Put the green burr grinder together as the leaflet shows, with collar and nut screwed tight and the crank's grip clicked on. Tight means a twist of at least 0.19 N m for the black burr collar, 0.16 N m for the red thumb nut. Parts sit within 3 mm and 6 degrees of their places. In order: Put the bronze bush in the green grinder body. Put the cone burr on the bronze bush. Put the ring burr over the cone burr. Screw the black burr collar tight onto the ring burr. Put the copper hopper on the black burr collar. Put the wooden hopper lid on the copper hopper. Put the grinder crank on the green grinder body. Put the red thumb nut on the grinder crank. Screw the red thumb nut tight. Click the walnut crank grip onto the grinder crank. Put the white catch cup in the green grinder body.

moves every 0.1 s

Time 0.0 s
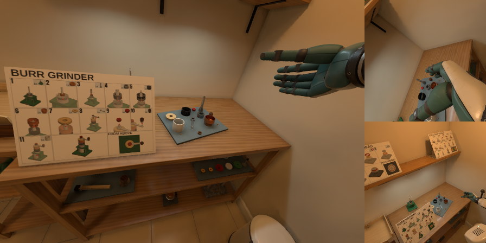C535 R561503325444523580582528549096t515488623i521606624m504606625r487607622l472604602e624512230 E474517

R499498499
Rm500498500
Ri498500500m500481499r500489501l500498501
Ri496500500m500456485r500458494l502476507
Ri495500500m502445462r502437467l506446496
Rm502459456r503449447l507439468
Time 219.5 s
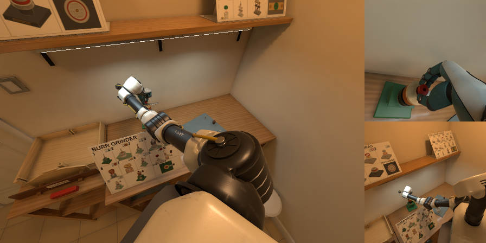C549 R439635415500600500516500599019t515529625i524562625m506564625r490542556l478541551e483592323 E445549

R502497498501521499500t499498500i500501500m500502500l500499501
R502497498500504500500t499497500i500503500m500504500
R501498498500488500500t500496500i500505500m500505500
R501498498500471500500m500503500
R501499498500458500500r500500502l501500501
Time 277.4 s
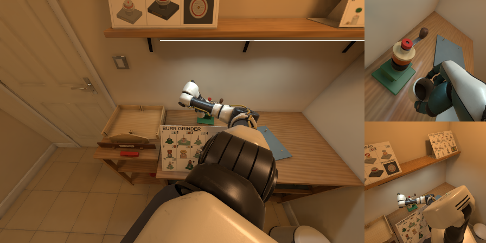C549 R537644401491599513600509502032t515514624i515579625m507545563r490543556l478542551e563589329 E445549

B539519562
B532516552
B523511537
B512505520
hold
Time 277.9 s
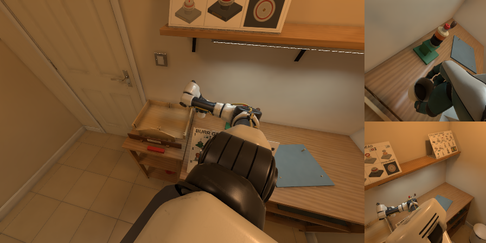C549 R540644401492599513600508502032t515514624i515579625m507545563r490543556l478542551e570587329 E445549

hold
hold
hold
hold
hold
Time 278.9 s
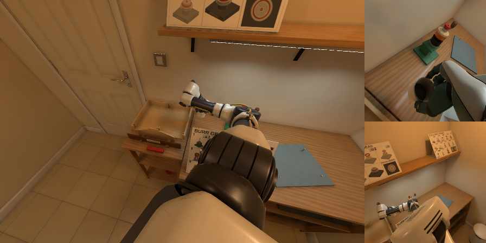C549 R539644401491599513600508502032t515514624i515579625m507545563r490543556l478542551e566588329 E445549

E476486
E446468
E419452
E408446
E421453
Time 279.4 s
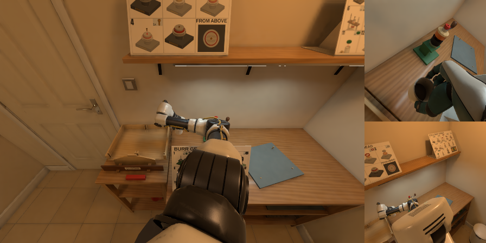C539 R489648401488599510595508530032t515514624i515579625m507545563r490543556l478542551e536591340 E429539

E450470
hold
hold
hold
hold
hold
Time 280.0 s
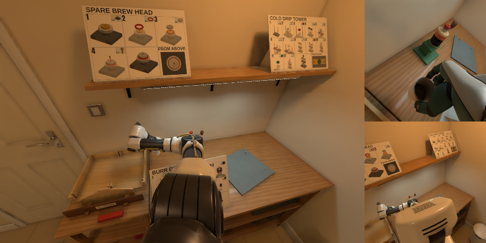C533 R459650395487599508589508546032t515514624i515579625m507545563r490543556l478542551e516594342 E419533

hold
R505500501500503500500
R512503503500507500500
R520507507500511500500
R526509510500514500500
R530510512499517499500
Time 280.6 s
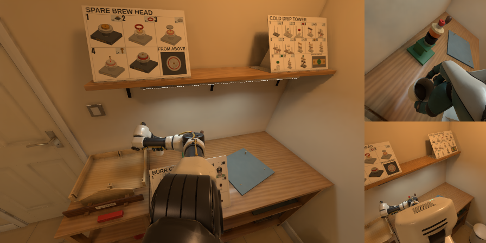C533 R467654398488599510594509533032t515514624i515579625m507545563r490543556l478542551e518590344 E419533

R532511512499519499500
R533512512499519500500
R535513512500518500500
R537515512500517500500
R538517511499515500500
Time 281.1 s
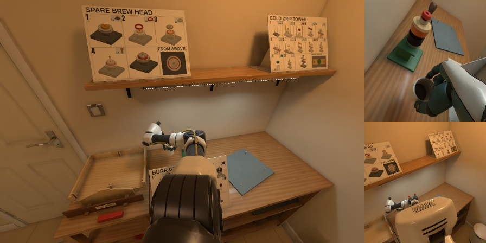C533 R484662405492599512600508500032t515514624i515579625m507545563r490543556l478542551e519589344 E419533

R535517508499510500500
R531516506500506499500
R529516504
R526516502500501500500
R522513500
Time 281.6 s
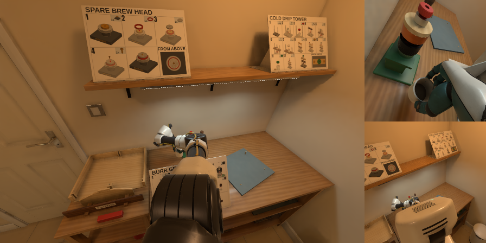C533 R500672409493599511599508489032t515514624i515579625m507545563r490543556l478542551e520592342 E419533

R516509499501499500500
R509504499
hold
hold
hold
hold
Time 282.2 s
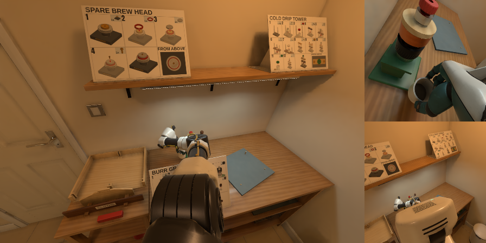C533 R505675410493599512599508490032t515514624i515579625m507545563r490543556l478542551e522593342 E419533

hold
R500496496
hold
hold
hold
R508501499500498500500
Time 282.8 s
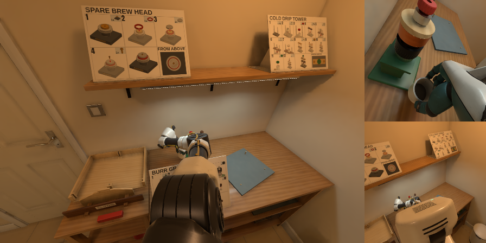C533 R505675410493599512599508490032t515514624i515579625m507545563r490543556l478542551e523592342 E419533

R517505501500497500500
R523507502501496499500
R525508503501496499500
R525506504501495500500
R522504507501496500500
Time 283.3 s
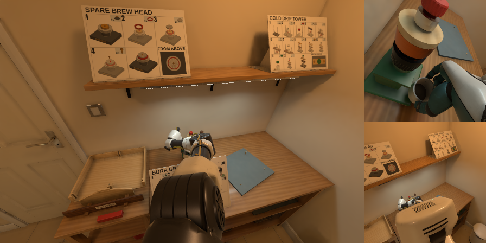C533 R516680412493599512600508497032t515514624i515579625m507545563r490543556l478542551e527591342 E419533

R517500509502496500500
R514500509501497500500
R510498507501497499500
R505499502
R501499499
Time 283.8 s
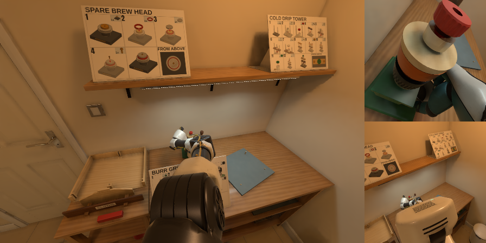C533 R522681417492599513600508503032t515514624i515579625m507545563r490543556l478542551e526593340 E419533

R500499498
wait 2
Rt500510499i501490499
Rt500504500i500497500
Rt500499500i500501500
Rt500497500i500503500
Rt500495500i500505500
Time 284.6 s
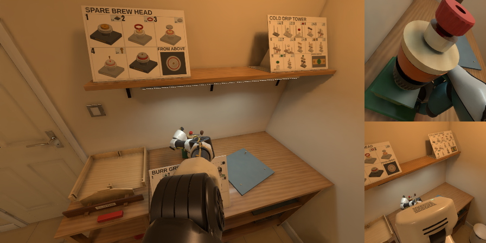C533 R523682417492599513600507503036t515512624i514581625m507545563r490543556l478542551e526594340 E419533

Rt500495500i500506500m500499505r500500503l500498504
R499497498i500504500m500498507r500499504l500499503
Rt500499500i500501500m500499509r500498507l501498506
Rm500500506r500499504l500500503
Rm500501504r500500504l500500503
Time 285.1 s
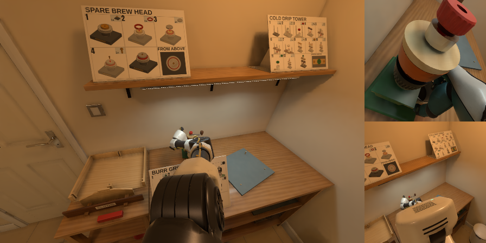C533 R522682417492599513600507503041t515508624i514586625m507543572r490541562l478540556e525595340 E419533

Rr500500502l500500502
R500497495r500500502
R500497492501500501500m500500501r500500502
R500497490501501502500r500500502l501500501
R500498487t500506500i500494500r500499501l501499501
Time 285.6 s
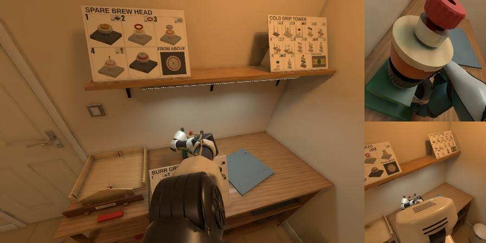C533 R522682415491599514600509502041t515508624i514586625m507543574r490541565l478540558e529591341 E419533

R500499485500501502500t500512500i500488500r500499501
R500500485501501502500t500512500i500488500
R500500488t500510500i500488500
R500500490500501501500t500508500i501488500
R499499493t500508500i501489500
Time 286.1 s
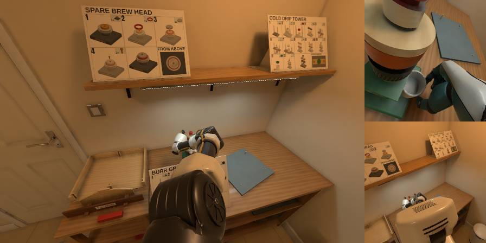C533 R522683409489598515599511501019t515523624i515569625m507543574r490540566l479539559e533584343 E419533

R500498494t500509500i500495500
R500498495t501500500
R500498496t501504499i501494499m500500499r500500499
Rt500503500i500498500m499500500r500501500
Rt500504499i501497499r500500499
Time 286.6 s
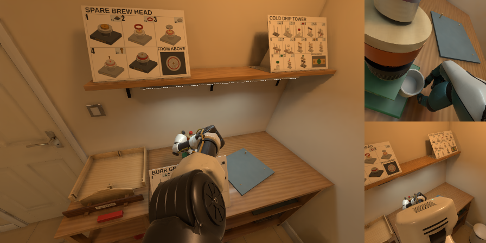C533 R523684408488598515599512500006t515531624i516560625m506543574r490540566l479539559e533583343 E419533

Rt500502500i500501500m500500501r500500501
Rt500502499i500497499m501500500r500500499
R500497499501500501500t501506498i501493498m500500497r500500498l500501498
R500497501502500502500t500500501i500501501m499500500r499500500l500500501
R499497503503500502500t500501500i500501500m499500500l500500501
R499497505504500503500t500505499i500497499m500500499r500500498l500500499
